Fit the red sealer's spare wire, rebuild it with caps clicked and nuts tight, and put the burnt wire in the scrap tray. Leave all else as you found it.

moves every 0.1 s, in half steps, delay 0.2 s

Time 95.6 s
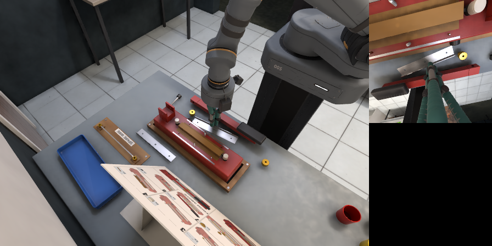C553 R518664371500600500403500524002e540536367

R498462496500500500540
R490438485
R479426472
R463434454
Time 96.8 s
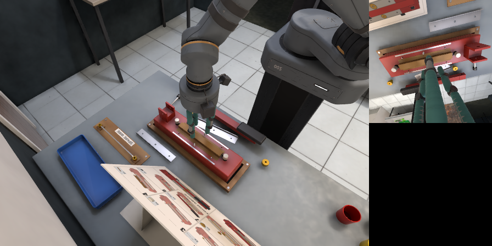C553 R502645350501600501403500524042e542527353

hold
R500502500
R500508500
R500516498
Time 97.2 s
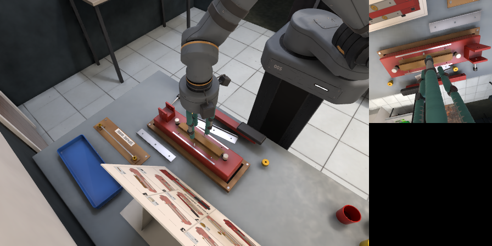C553 R502645350500600500403500524042e541527353

R498520498
R500522498
R500518500
R500512500
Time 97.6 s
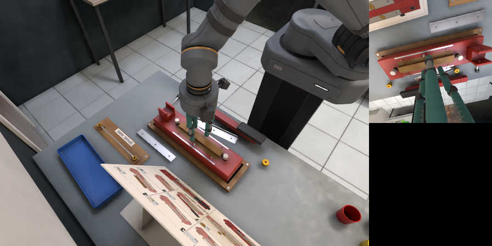C553 R502649350500600500403500524042e540529352

R500506500
R500504500500500502479
hold
R500500500
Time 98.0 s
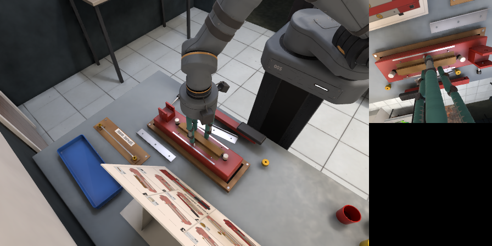C553 R502651350500600500403500524042e539531352

hold
hold
hold
hold
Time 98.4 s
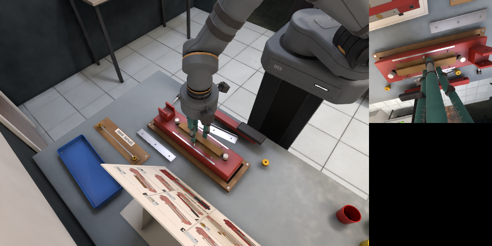C553 R502651350499600500403499524030e539531352

hold
R500498500
R500488500
R500472500
